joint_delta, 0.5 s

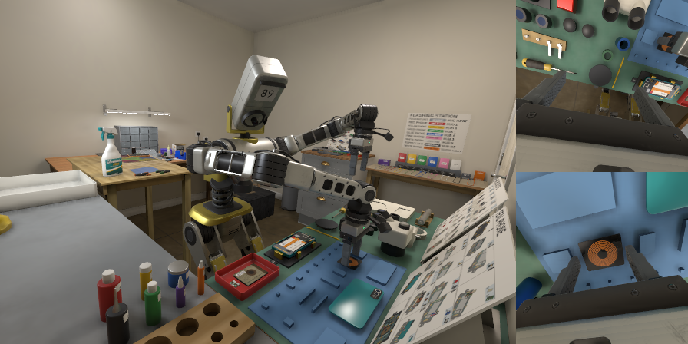R joints 94 4 -108 66 -78 76 -118, 505 8 27, -1 0 -100, -4 -100 0, 73. L joints 124 49 -100 99 -66 102 -129, 419 228 258, 0 0 -100, 0 -100 0, 110. Torso joints 335. Base. Camera 707 -707 430, -63 75 -22, 76 65 6

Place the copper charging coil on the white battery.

R492501495501493490501497 B500500500
